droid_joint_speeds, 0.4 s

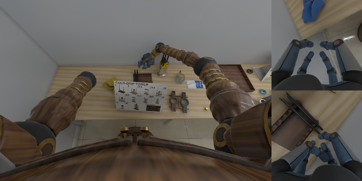R joints 27 64 -98 53 104 -56 16, 801 -76 90, -1 50 -87, 100 2 0, 0, tips 0 34 121, 20 0 179, 0 35 179, -20 0 179. L joints 1 55 124 140 -14 -107 -35, 205 612 212, 37 31 -87, 33 -93 -19, 38, tips 0 29 179, 29 0 179, 0 -29 179, -29 0 179. Torso joints 527. Base. Camera 101 -1 950, 45 -1 -89, -2 -100 0

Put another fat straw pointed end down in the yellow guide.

[-0.12, -0.08, 0.05, -0.18, -0.01, 0.03, -0.08, 1.00, 0.000, 0.000, 0.002, 0.000, 0.000, 0.000, 0.000, 0.000, 0.000, 0.000, 0.000, 0.000, 0.00, 0.00, 0.00, 0.00, 0.00, 0.00, 0.00, 0.81, 0.000, 0.000, 0.000, 0.000, 0.000, 0.000, 0.000, 0.000, 0.000, 0.000, 0.000, 0.000, 0.000, 0.000, 0.000, 0.000]
